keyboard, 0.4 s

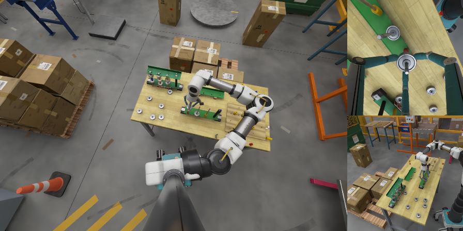R 124 900 421, 0 100 0, -98 0 -22, 42, tips 0 -24 199, 25 15 199, -24 15 199. Base. Camera 1044, 0 93 36, 100 0 0

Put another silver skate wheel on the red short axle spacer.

> f51 x15 thumb 0 0 1 index -2 1 0
